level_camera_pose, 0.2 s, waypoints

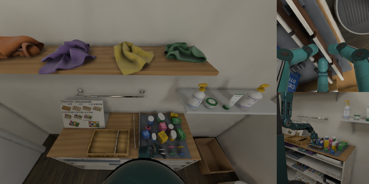R 105 895 212, 0 100 6, -87 3 -49, 21, tips 0 -18 153, 16 9 152, -16 9 153. Base. Head 8 44. Camera 943, 0 69 72, 100 0 0
R526724303500600506413503451021t500500500i500500500m500500500 B500500500 E500500

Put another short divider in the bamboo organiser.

R526725303500600506413503451015t500506500i496498500m504497500
